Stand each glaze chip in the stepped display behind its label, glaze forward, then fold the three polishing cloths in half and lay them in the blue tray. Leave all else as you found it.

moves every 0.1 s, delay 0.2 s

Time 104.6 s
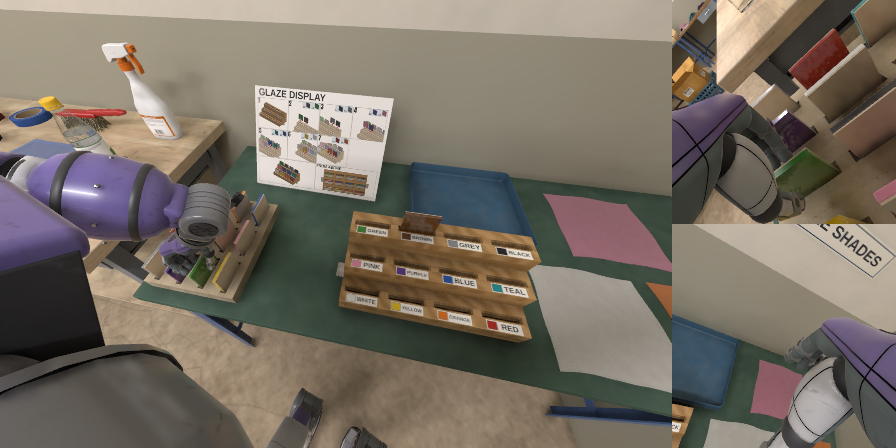C552 R614499294500600500546500589096t515488623i521606624m504606625r487607622e614505222 L422616313498599486598500481029t515475625i521431625m504431625r487431622e388531291 E528552

Lt500495500i500505500m500505500r500506500
Li500505500m500505500r500506500
Lt500495500i500505500m500505500r500506500
Lt500495500i500505500m500505500r500506500
Lt500495500i500505500m500505500r500506500
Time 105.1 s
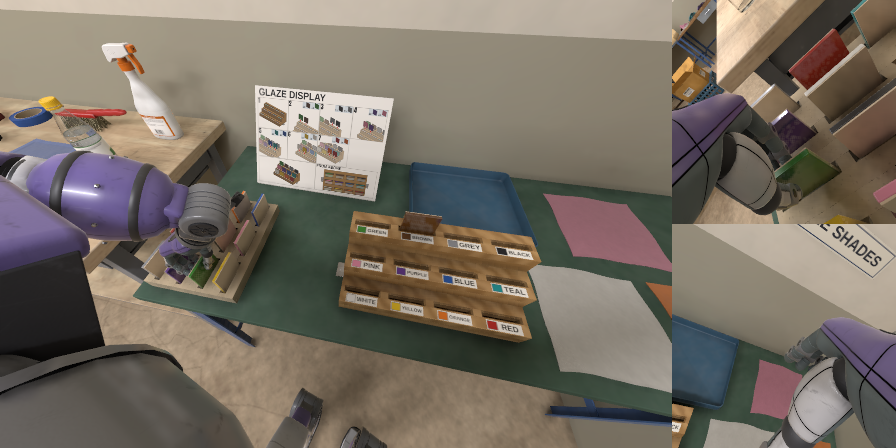C552 R614499294500600500546500589096t515488623i521606624m504606625r487607622e614505222 L422616313498599486598500481013t515467625i521439625m504439625r487441622e388531291 E528552

Lt500495500i500506500m500505500r500506499
Lt500500499i500506500m500505500r501501499
Lt500497499i500502500m500501500r501502499
Lt501488496i500504498m500501499r501502499
Lt502478493i500507496m500503498
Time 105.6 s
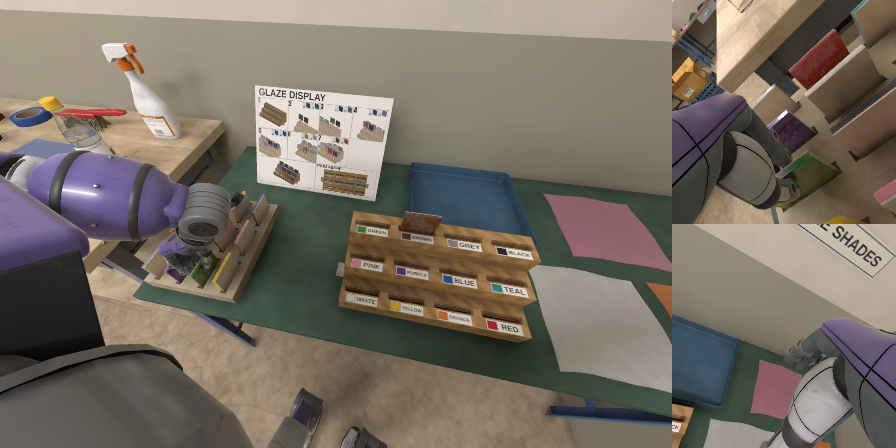C552 R614499294500600500546500589096t515488623i521606624m504606625r487607622e614505222 L422616313498599486598500480005t515466625i521446626m504446626r487446622e388531291 E528552

Lt502474490i499511495m500505497r500503498
Lt502476491i499512495m500506497r500504498
hold
hold
L500492500
L500483500
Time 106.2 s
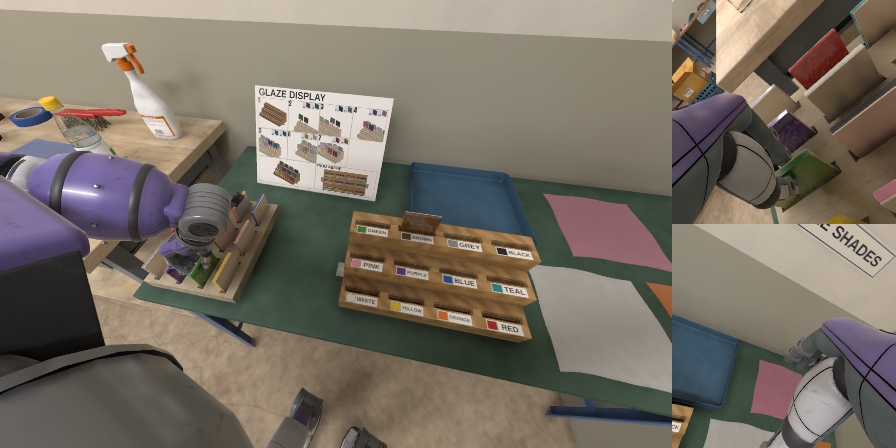C552 R614499294500600500546500589096t515488623i521606624m504606625r487607622e614505222 L422616313498599486598500480003t515463625i521445625m504445625r487445622e388531291 E528552

L500474500
L501466500500500501500
L504461502500501501500t501478491i499514494
L509460506500504500500e496498495
L518473512501510499500
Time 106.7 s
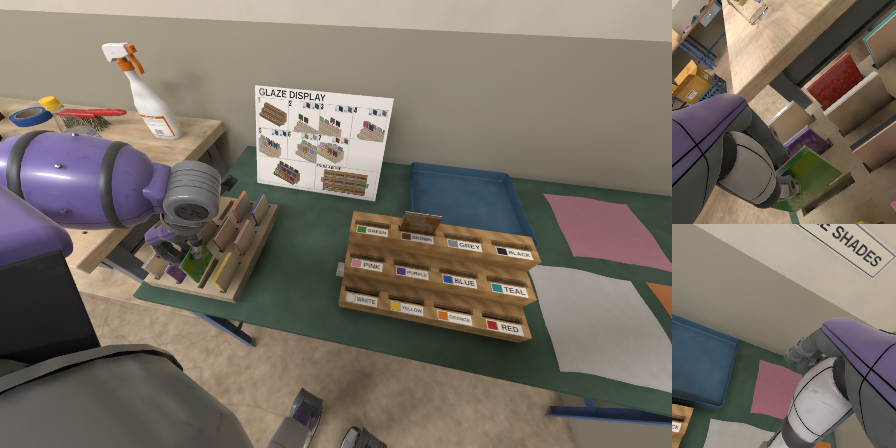C552 R614499294500600500546500589096t515488623i521606624m504606625r487607622e614505222 L422602313497599487598500480002t516462625i521444626m504445625r487447621e386527287 E528552

L528485518502515498500
L532491521502516499500
L533492521503517499500
L532492521503517498500
L532492521503517498500
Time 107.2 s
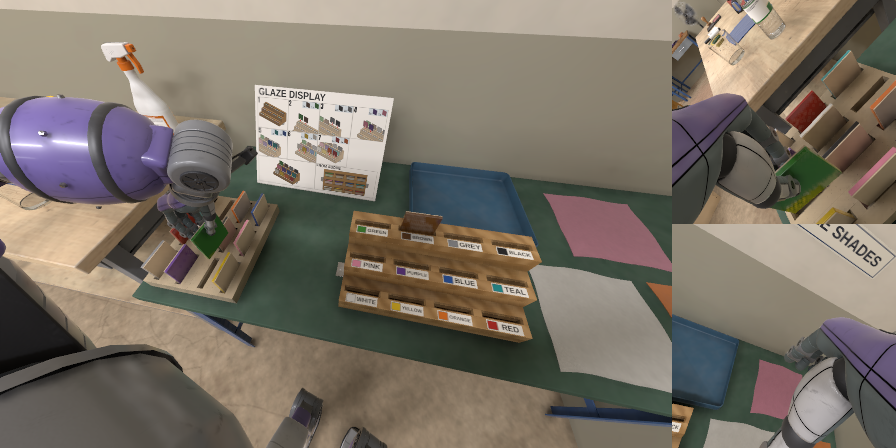C552 R614499294500600500546500589096t515488623i521606624m504606625r487607622e614505222 L435591321496599490591500458002t516462625i520444626m504445625r487447621e389528292 E528552

L532492521503517498500
L532492521503517498500e516500518
L531492521503516498500
L531492520503516498500
L532493516502517498500
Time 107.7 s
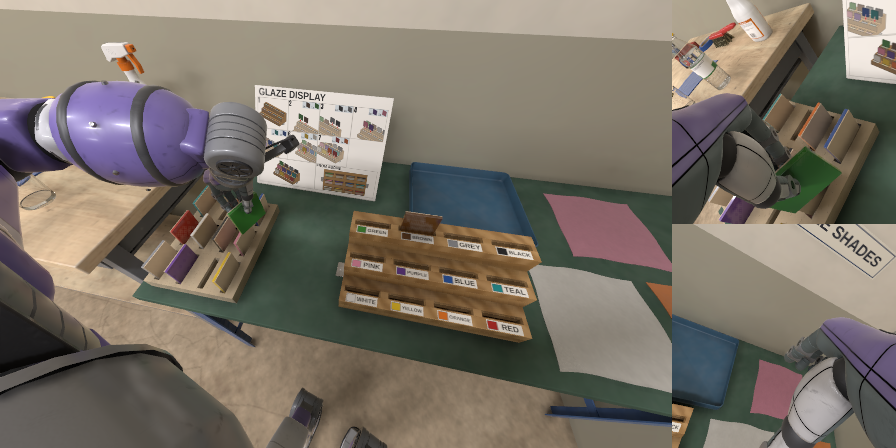C552 R614499294500600500546500589096t515488623i521606624m504606625r487607622e614505222 L453587333497600497572500431002t516462625i520444626m504445625r487447621e398531304 E528552

L533493512501517499500
L533495504501517501500
L533496497500517502500t500479492
L534496494499517502500
L533497494499517502500
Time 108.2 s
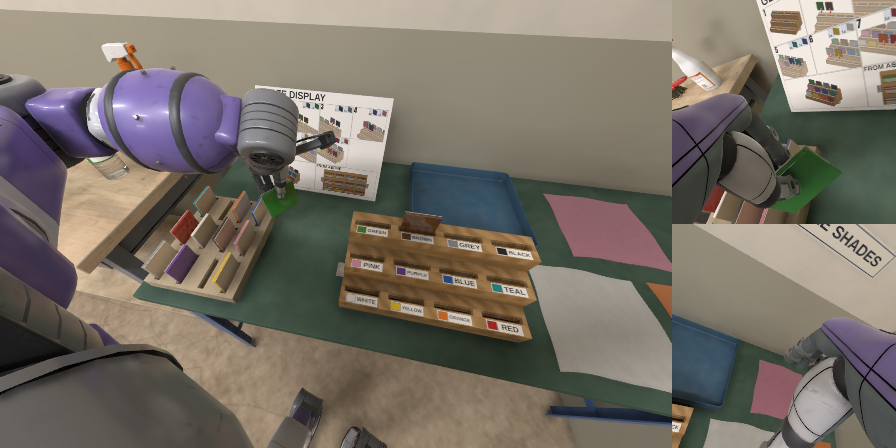C552 R614499294500600500546500589096t515488623i521606624m504606625r487607622e614505222 L470583339497600500547501412002t516462625i520444626m504445625r487447621e407532312 E528552

L533497494500517502500e522498514
L533496494500517502500
L534496493499517502500
L533497494499516502500
L534498494499517502500
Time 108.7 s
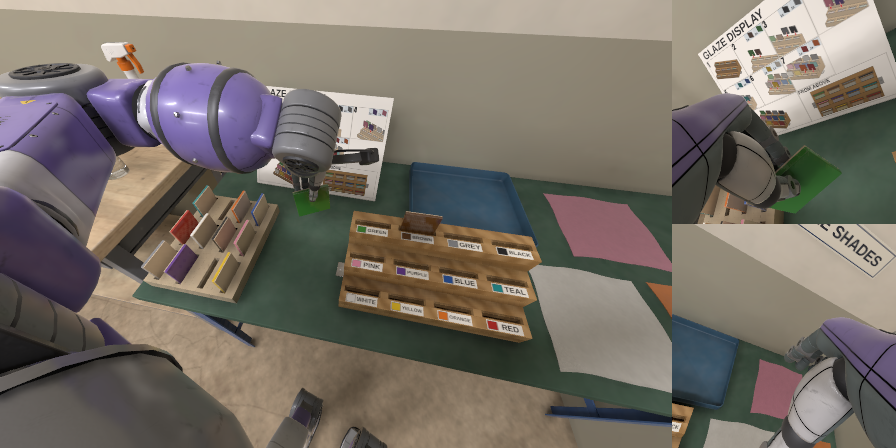C552 R614499294500600500546500589096t515488623i521606624m504606625r487607622e614505222 L489581336492600501515502401002t516462625i520444626m504445625r487447621e420532321 E528552

L535498494499517502500
L536499494500515502500e528497509
L537500495501514502500e530497508
L534501496502513501500t499479491i500515494e527499506
L528503496501510501500
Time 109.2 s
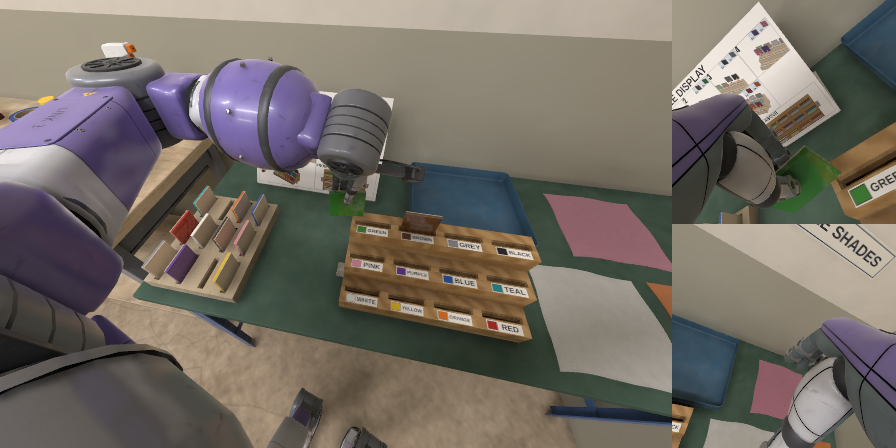C552 R614499294500600500546500589096t515488623i521606624m504606625r487607622e614505222 L508581333488599503485501401002t516462625i520444626m504445625r487447621e435533326 E528552

L521502497501508501500
L516500498501506500500
L508500499
hold
hold
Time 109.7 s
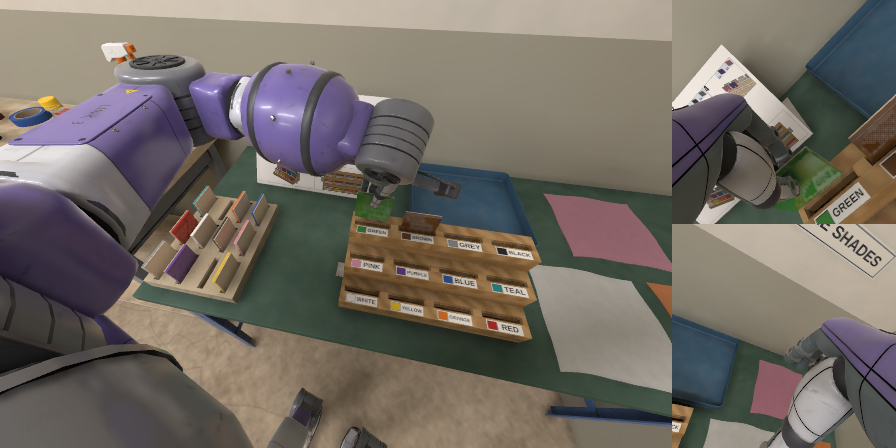C552 R614499294500600500546500589096t515488623i521606624m504606625r487607622e614505222 L521581332487599507469502405003t515463625i522445626m504446625r487447621e447533329 E528552

hold
L500501500
L500503500499499500500
L501505499499498499500
L501505499499498499500
L501505499499498499500
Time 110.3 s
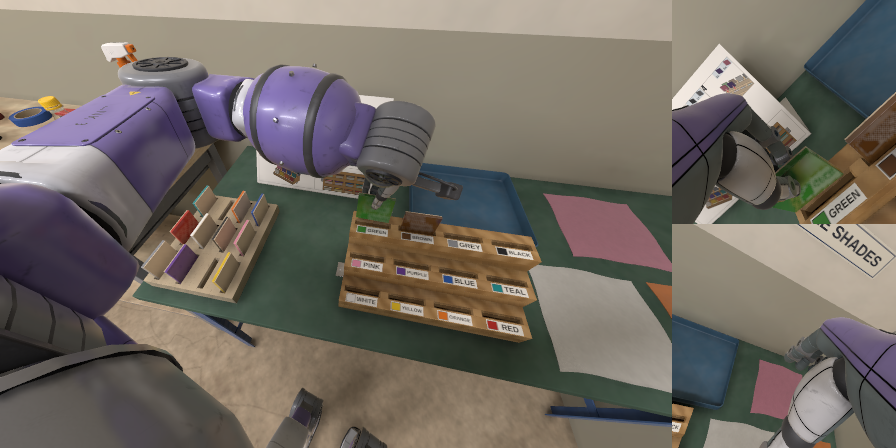C552 R614499294500600500546500589096t515488623i521606624m504606625r487607622e614505222 L521582331487599506470502405003t515463625i522445626m504446625r487447621e447533329 E528552

L500505500499498500500
L500506500
L500506500
L500505500
L500505500
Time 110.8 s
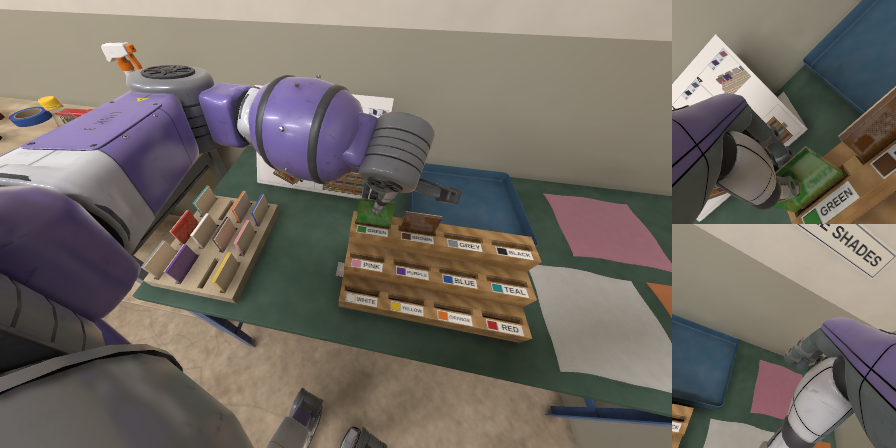C552 R614499294500600500546500589096t515488623i521606624m504606625r487607622e614505222 L521586331488599504473500404003t515463625i522445626m504446625r487447621e448535328 E528552

L500505500
L500505500
L500504500
L500504500
L500505500
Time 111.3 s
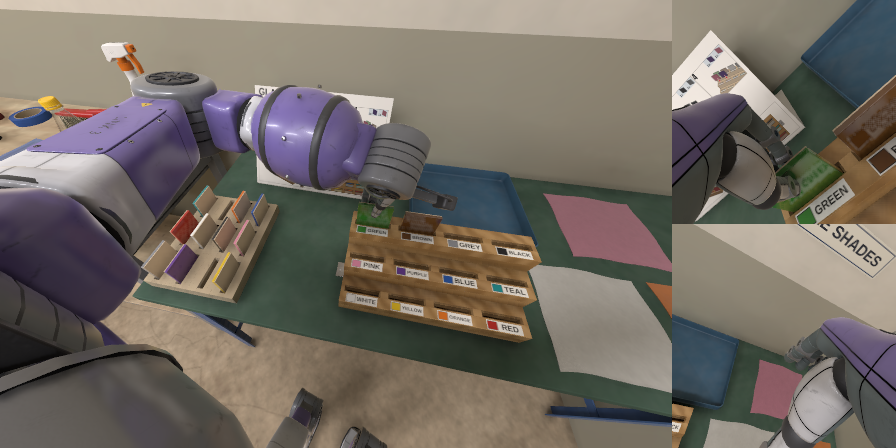C552 R614499294500600500546500589096t515488623i521606624m504606625r487607622e614505222 L521588331488599504473500404003t515463625i522445626m504446625r487447621e448537328 E528552

L500505500
L500505500
L500504500
hold
L500500500
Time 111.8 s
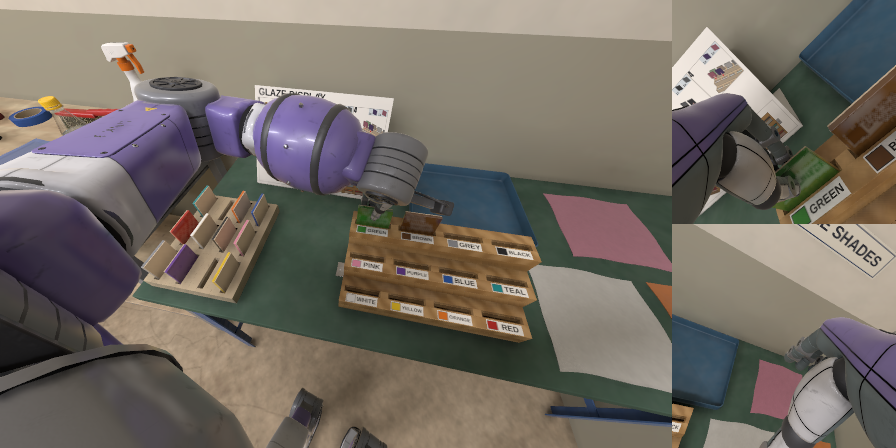C552 R614499294500600500546500589096t515488623i521606624m504606625r487607622e614505222 L521591331488599504473501404002t515463624i522445626m504446625r487447621e448538328 E528552

hold
L500500500
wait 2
Li498515494m501506497r501504499
Lt499488496i498509497m500503498r501502499
Lt500499500i500501500m500501500r500501500
Lt500501500i500499500m500499500r500499500
Lt500501500i501498500m500498500r499498500
Lt500501500i500498500m500497500r500497500
Lt500502500i500497500m500497500r500497500
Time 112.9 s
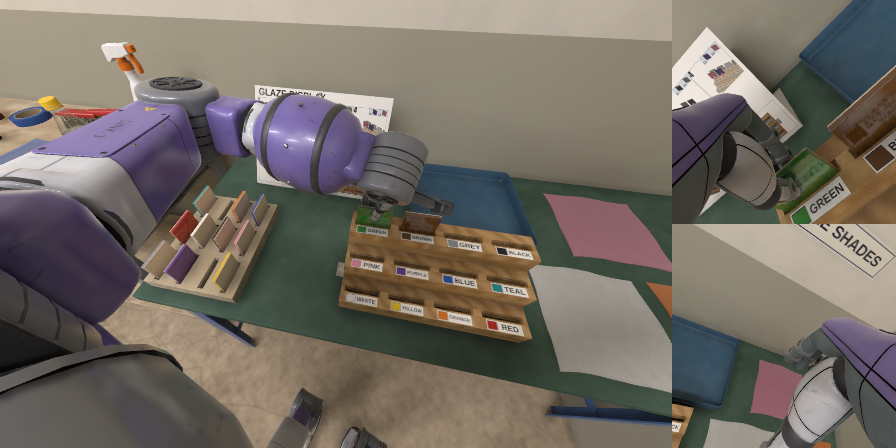C552 R614499294500600500546500589096t515488623i521606624m504606625r487607622e614505222 L521591331488599504473500404006t516465625i522444626m504445625r487446622e448538328 E528552

Lt500507499i500492499m500492500r500491500
Lt500512499i500487499m500487500r500485500
Lt500510500i499489500
hold
hold
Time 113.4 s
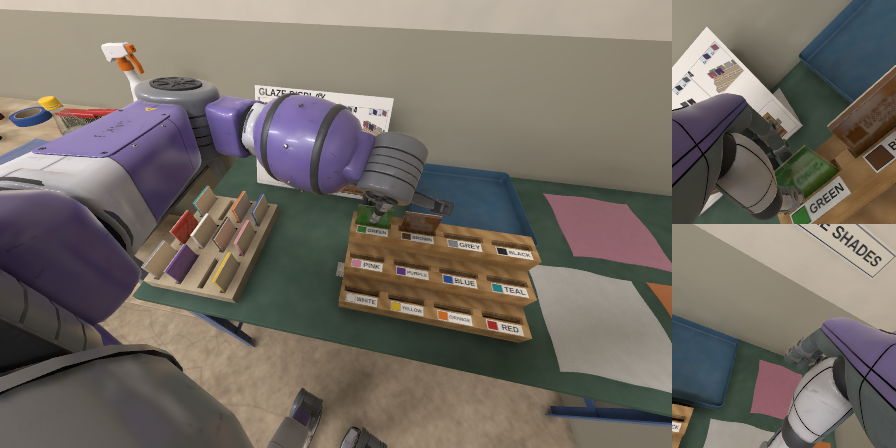C552 R614499294500600500546500589096t515488623i521606624m504606625r487607622e614505222 L521591331488599504473500404025t516474624i522433625m504433625r487434622e448538328 E528552

hold
Lt500499500
hold
hold
hold
L500493500
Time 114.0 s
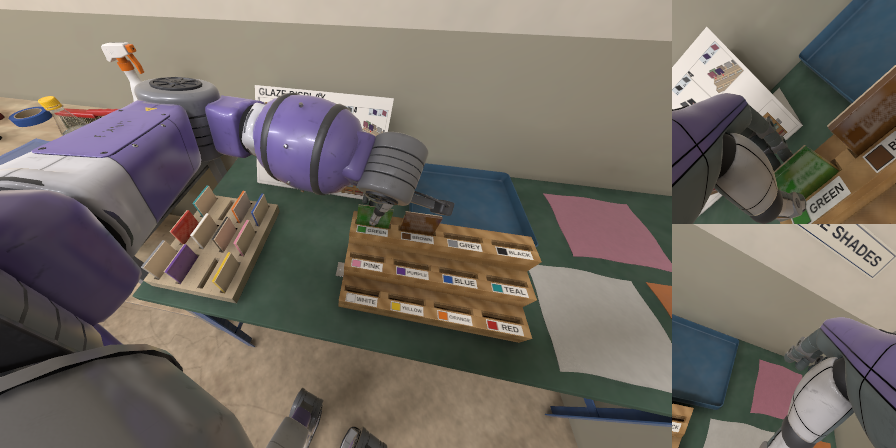C552 R614499294500600500546500589096t515488623i521606624m504606625r487607622e614505222 L521591331488599504473500404032t516477625i521429626m504430625r487429622e448538328 E528552

L500484500
L498475500500501500500
L494472501500503500500
L482483504499508499500
L469496505499513499500
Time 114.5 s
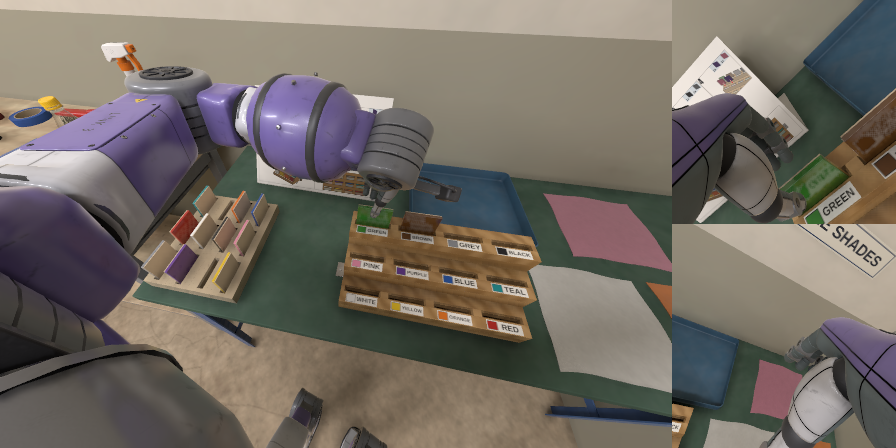C552 R614499294500600500546500589096t515488623i521606624m504606625r487607622e614505222 L521583331488599504472501404032t516477625i521429626m504430625r487429622e447535328 E528552

L462504506500516499500e440496484
L461506506500517498500
L462507504499517498500
L463508503499517499500
L463509503499517499500
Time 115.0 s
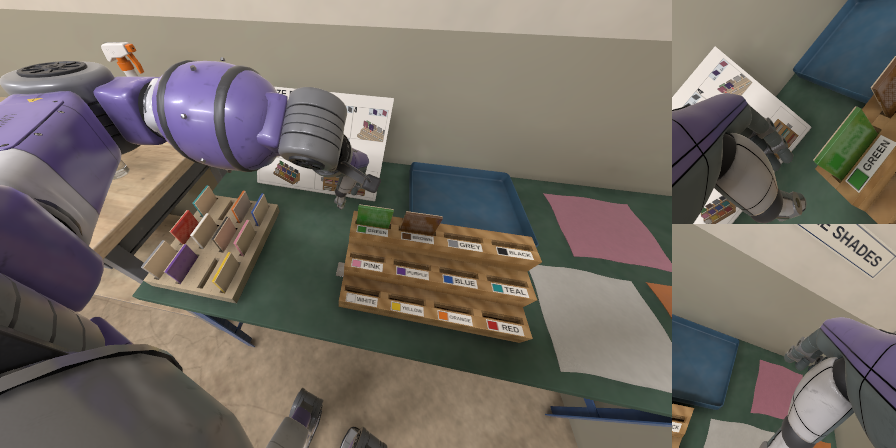C552 R614499294500600500546500589096t515488623i521606624m504606625r487607622e614505222 L503582334492599506447501415032t516477625i521429626m504430625r487429622e422532321 E528552

L462510503498517499500
L462511502498517499500
L463510502499517499500
L462510501499517500500
L462510501499517500500
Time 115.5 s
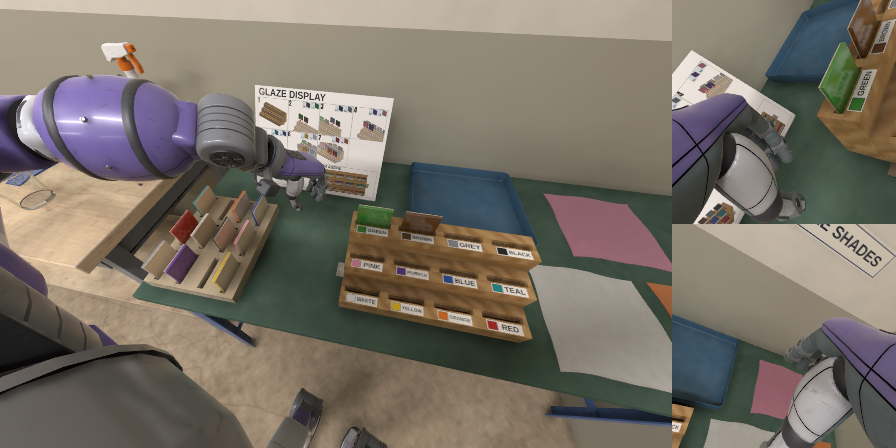C552 R614499294500600500546500589096t515488623i521606624m504606625r487607622e614505222 L483587335496600506423500437032t516477625i521429626m504430625r487429622e395530301 E528552

L462511502498517500500
L462511502498517500500
L463511501499517499500
L462511501499517499500e493500484
L463510501498517500500
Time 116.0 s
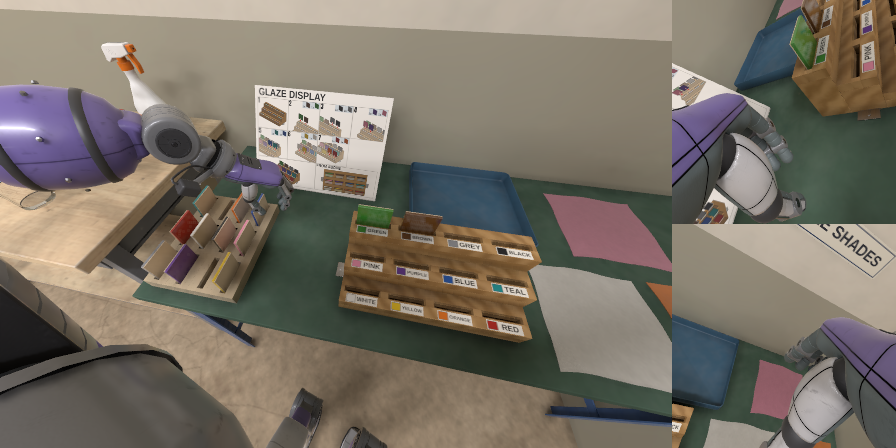C552 R614499294500600500546500589096t515488623i521606624m504606625r487607622e614505222 L462593336498600504407500464032t516477625i521429626m504430625r487429622e384526284 E528552

L463510501498518500500
L464511501499518500500
L464510501499517500500
L464510501499517501500
L466511501499516501500
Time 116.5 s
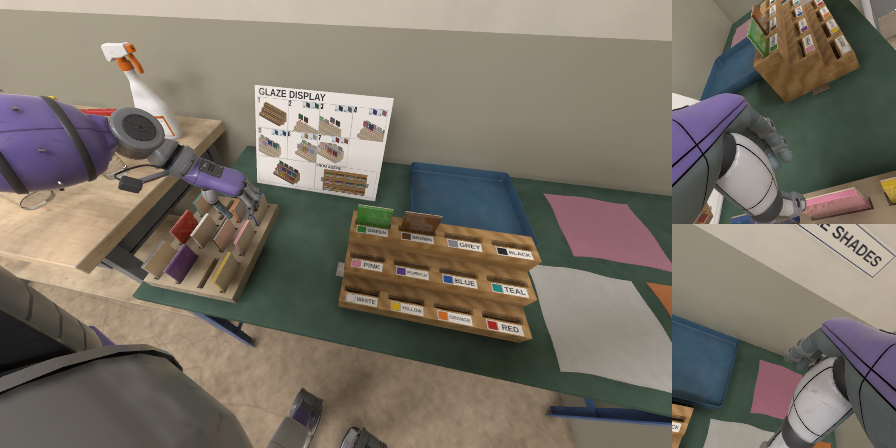C552 R614499294500600500546500589096t515488623i521606624m504606625r487607622e614505222 L441598336501600502400501496032t516477625i521429626m504430625r487429622e382526278 E528552

L473517501499513501500
L481523501499509501500
L491525500
L497524500
L499519500
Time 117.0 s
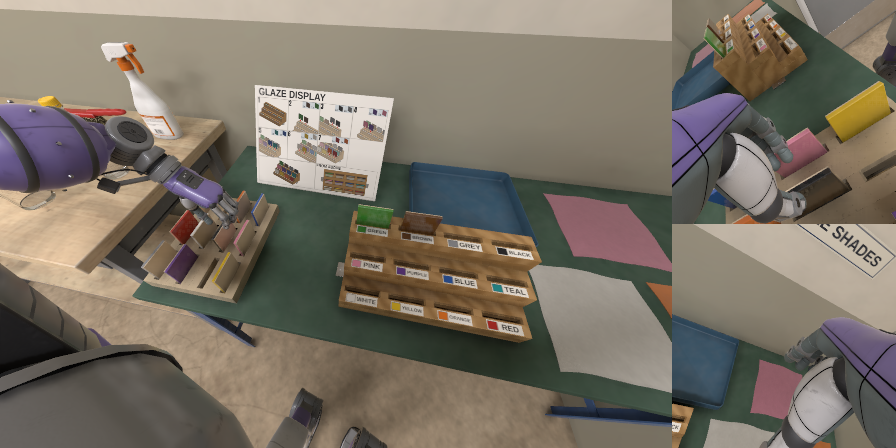C552 R614499294500600500546500589096t515488623i521606624m504606625r487607622e614505222 L426608337500600500402500519032t516477625i521429626m504430625r487429622e384527282 E528552

L500513500
L500506500
hold
hold
Lt499496500i500504500m500503500r500503500
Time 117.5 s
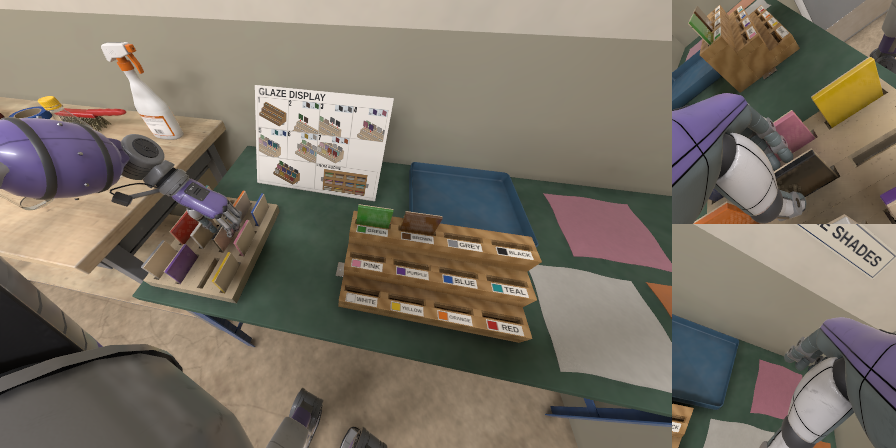C552 R614499294500600500546500589096t515488623i521606624m504606625r487607622e614505222 L426615337500600500402500519032t516477625i521429626m504430625r487429622e385529286 E528552

Lt499494500i500506500m500505500r500505500
Lt500494500i500506500m500505500r500505500
Lt500494500i500507500m500505500r500505500
Lt500495500i500506500m500505500r500505500
Lt500495500i500507500m500505500r500505500
Lt500495500i500507500m500505500r500505500
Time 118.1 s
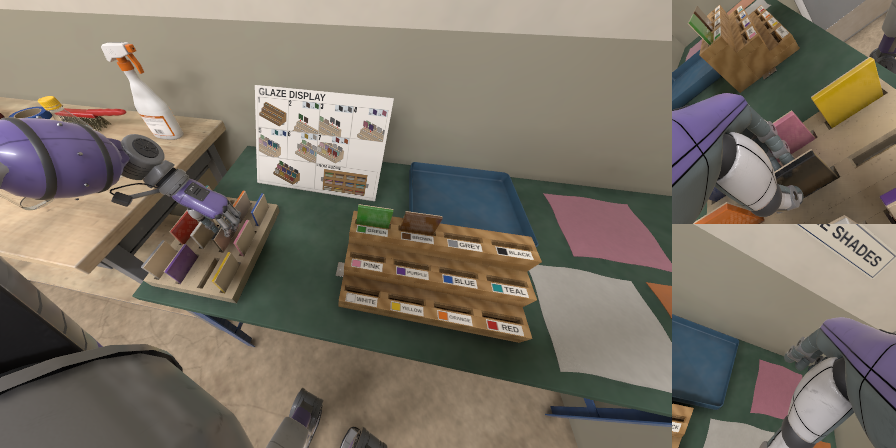C552 R614499294500600500546500589096t515488623i521606624m504606625r487607622e614505222 L426615337500600500402500519018t515469625i521437626m504436625r487436622e385529286 E528552

Lt500494500i500507500m500505500r500505500
Lt500494500i500507500m500505500r500505500
Lt500499499i500502499m500505500r500505500
L500501500500501500500m500505500r500506500
Lt501490497i499507498m500501499r500508500
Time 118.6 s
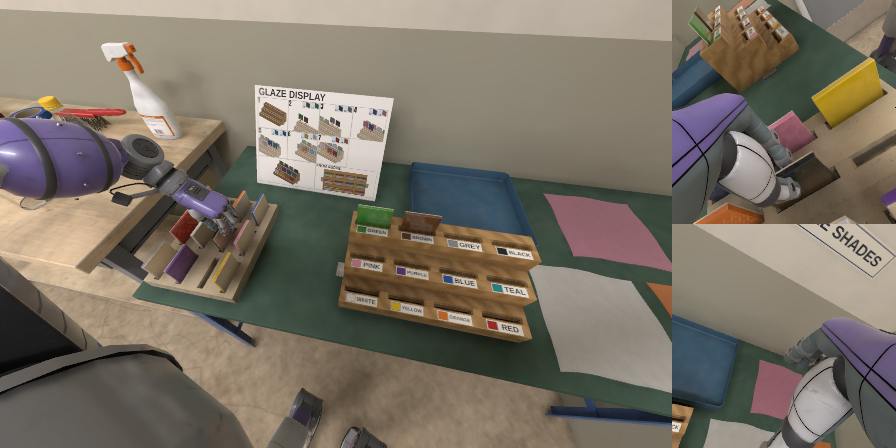C552 R614499294500600500546500589096t515488623i521606624m504606625r487607622e614505222 L426615337500600500402500519005t515464626i521445627m504443626r487443622e385529286 E528552

Lt501481495i499511497m500501499r500503499
Lt502473491i499515495m500503498r501503499
Lt503472489i499515494m500505497r501505498
Li498516493r501505498
Lt502474490r501506497
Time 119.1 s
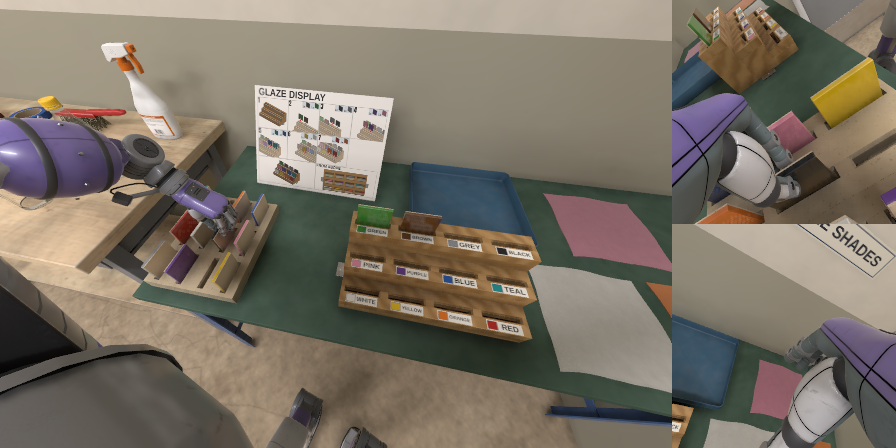C552 R614499294500600500546500589096t515488623i521606624m504606625r487607622e614505222 L426615337500600500402500520003t515463625i522446627m504445625r487446623e385529286 E528552

hold
hold
L500493501
L500484501500499500500
L500474501
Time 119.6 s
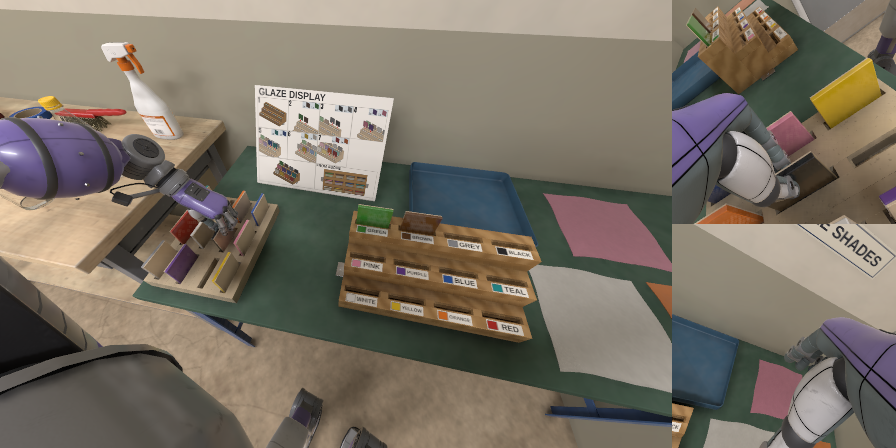C552 R614499294500600500546500589096t515488623i521606624m504606625r487607622e614505222 L426615337500600500402500520003t514463625i518446626m504445625r487446622e385529286 E528552

L501466500
L503460500500499500500t503475490i502519493m501504499r501503499e493499485
L508457500500498500500e495499487
L522466499500494499500
L537478498500491499500
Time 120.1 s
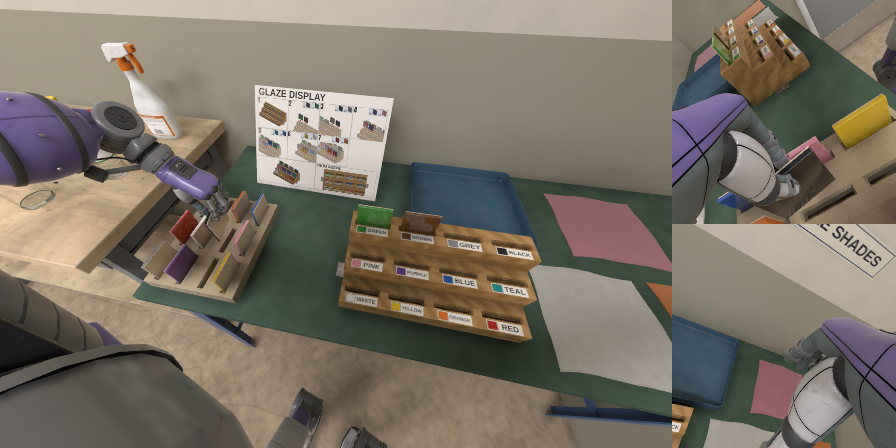C552 R614499294500600500546500589096t515488623i521606624m504606625r487607622e614505222 L427597337500600500402500518002t515462625i519444627m504445625r487448622e383527280 E528552

L544484498500489500500
L547484498500488500500
L545484498500489499500t500475490m500504498
L546484497500489499500
L546485497500488499500
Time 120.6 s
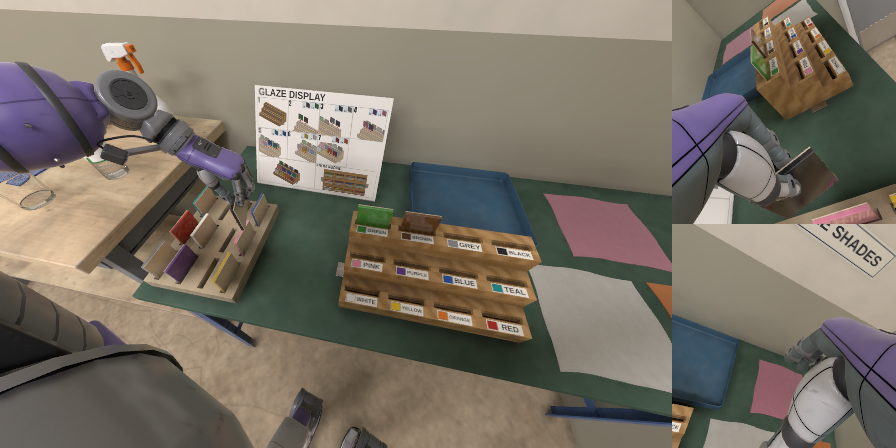C552 R614499294500600500546500589096t515488623i521606624m504606625r487607622e614505222 L448586336500600500400500500002t516462625i520445627m504445625r487448622e382526279 E528552

L546485497500488499500
L546484497500489499500
L545485498500489499500
L545486498500488499500
L546486497500488500500
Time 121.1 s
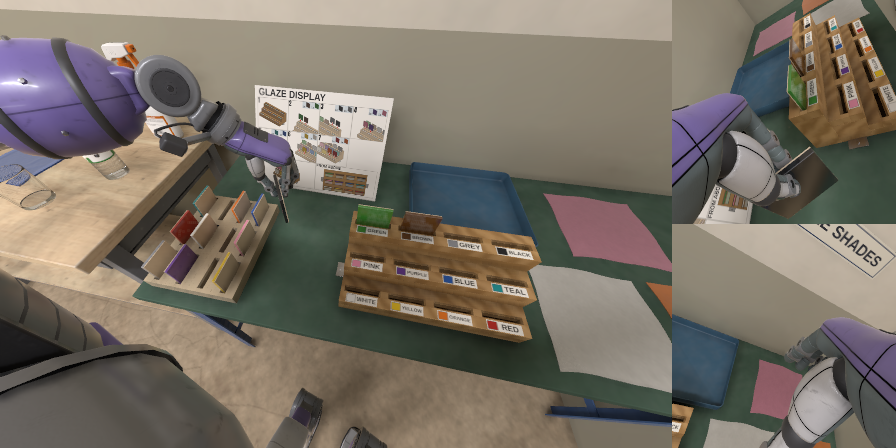C552 R614499294500600500546500589096t515488623i521606624m504606625r487607622e614505222 L473577335500600501402500479002t515462625i520445627m504446625r487448622e387526289 E528552

L545486496500488500500e528500534
L546487496501488499500e532497534
L547487497501488499500
L546488497500489499500
L546490497500489499500
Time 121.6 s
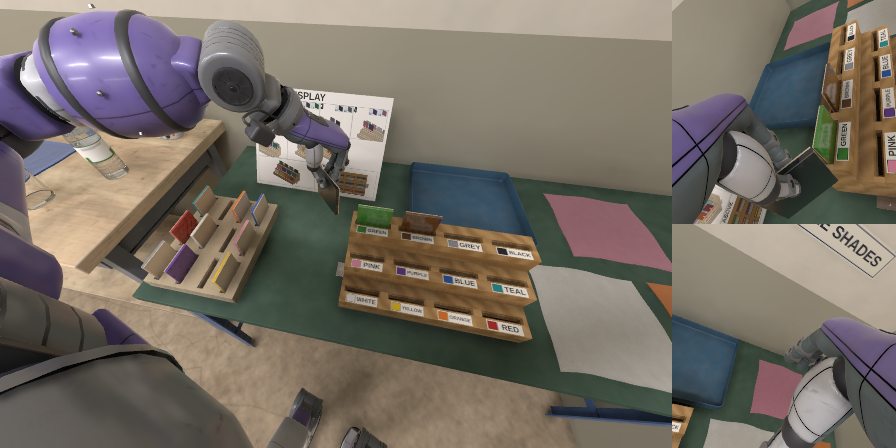C552 R614499294500600500546500589096t515488623i521606624m504606625r487607622e614505222 L499570333500600502409501458002t515462625i520445627m504446625r487448622e401527307 E528552

L548493495500488500500
L548495495500488500500
L547495495500488499500e554495520
L547496495500489499500e555493515
L547497495501489500500e555494511
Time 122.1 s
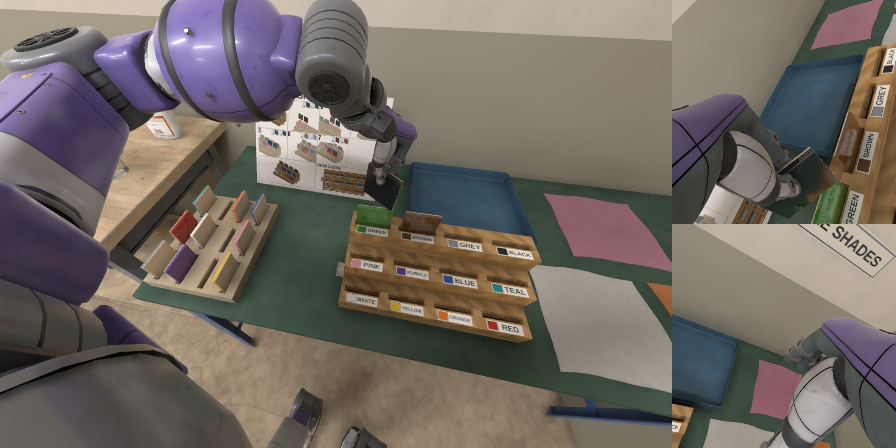C552 R614499294500600500546500589096t515488623i521606624m504606625r487607622e614505222 L525566331500600501421501439002t515462625i520445627m504446625r487448622e427526324 E528552

L547501493501489500500t499476490m500503498e557497506
L547504492500488499500e557499501
L547506492500488499500e556500497
L546507492501489499500e555501493
L546508491501489500500e553502489
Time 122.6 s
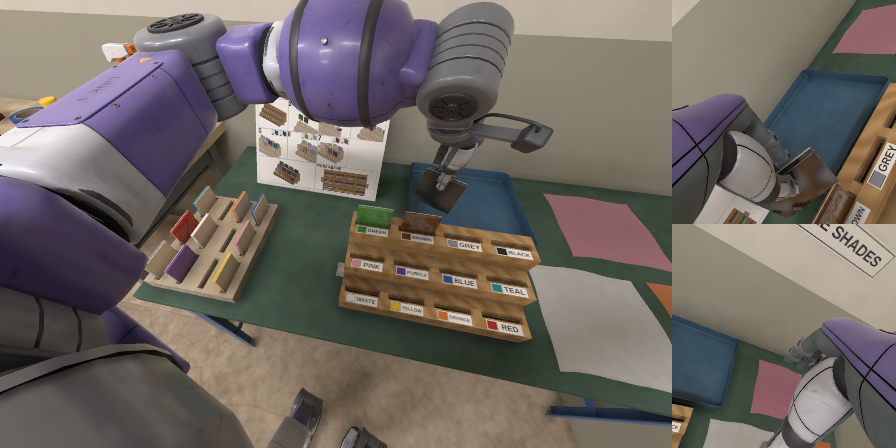C552 R614499294500600500546500589096t515488623i521606624m504606625r487607622e614505222 L551566328500600501436501423002t515462625i520445627m504445625r487448622e459524329 E528552

L546509490500489500500e553504484
L545512489500489499500e551506480
L543516489500489499500e548508477
L539516490501490499500e543508475
L535514490501491499500e539507474
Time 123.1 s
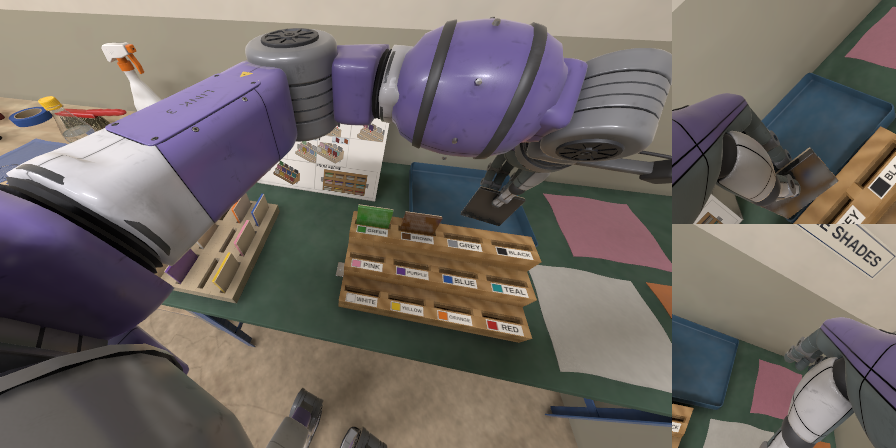C552 R614499294500600500546500589096t515488623i521606624m504606625r487607622e614505222 L576572322500600501454501411002t515462625i520445627m504445625r487448622e489525322 E528552

L530512491500492499500
L524512494500494499500
L516511496500496500500
L508512498500498500500
L503507500
